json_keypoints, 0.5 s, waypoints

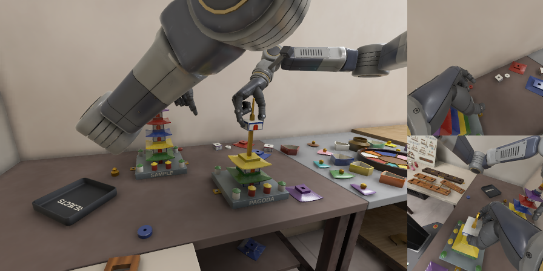R 358 37 211, -43 0 -90, 0 100 0, 25, tips 15 19 124, 15 74 125, 6 45 63, -10 43 56, -22 42 51. L 596 151 212, -1 -37 -93, -100 5 -1, 38, tips 15 -10 124, 15 -83 125, 6 -43 74, -10 -40 66, -22 -39 59. Camera -125 319 334, 92 -27 -29, -28 -96 1
{"right": {"points": [409.4, 36.6, 319.7, 358.2, 14.0, 211.2, 358.4, 59.4, 211.1], "thumb": [14.6, 18.9, 124.0], "index": [14.8, 73.9, 125.2], "middle": [6.1, 44.8, 62.8], "ring": [-9.9, 43.0, 55.8], "little": [-21.8, 41.6, 50.5]}, "left": {"points": [597.7, 196.2, 323.5, 567.1, 152.8, 212.0, 625.2, 150.0, 212.3], "thumb": [15.3, -10.3, 124.3], "index": [15.3, -83.3, 125.3], "middle": [6.2, -43.4, 73.9], "ring": [-10.2, -40.4, 65.9], "little": [-21.7, -39.1, 59.2]}}

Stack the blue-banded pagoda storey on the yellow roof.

{"right": {"points": [409.1, 36.2, 241.8, 358.3, 21.2, 133.1, 358.4, 51.5, 133.1], "thumb": [16.1, 40.7, 119.1], "index": [17.5, 52.3, 120.0], "middle": [6.1, 44.8, 62.7], "ring": [-10.0, 43.3, 55.7], "little": [-21.4, 41.6, 50.5]}, "left": {"points": [597.8, 196.5, 323.3, 567.3, 153.2, 211.7, 625.2, 150.4, 212.0], "thumb": [15.2, -10.4, 124.3], "index": [15.3, -83.5, 125.3], "middle": [6.2, -43.4, 74.0], "ring": [-10.2, -40.5, 66.0], "little": [-21.4, -39.0, 59.1]}}
